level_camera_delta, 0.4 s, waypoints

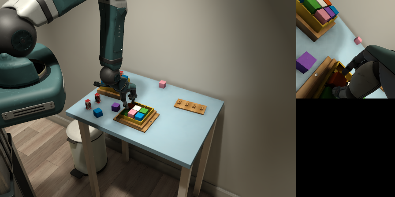R -69 678 891, 10 99 -5, 49 -1 87, 20, tips 15 22 125, 15 71 126, 6 43 70. Base. Camera 743, 1 59 81, 100 -2 0

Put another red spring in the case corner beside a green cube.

R489471502499495499499t500501500i500500500m500500500 B500500500
